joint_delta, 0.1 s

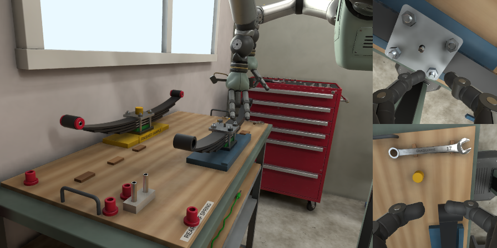R joints 117 54 -125 119 -72 7 -29, 456 -300 188, 0 -1 -100, -100 0 0, 23, tips 0 -21 128, 23 98 133, 0 20 131, -23 102 129. L joints 110 10 -123 117 -60 5 -52, 412 53 136, 1 6 -100, 44 -90 -5, 25, tips 0 22 145, 23 -101 131, 0 -21 147, -23 -103 129. Torso joints 806. Base. Camera 183 967 343, 39 -88 -26, -91 -42 5

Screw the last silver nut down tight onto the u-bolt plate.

R501500500500499501500500t500499500i500504496m500500500r500500500 L485508514471479507728499t500500500i500498498m500500500r500500500 B500500500
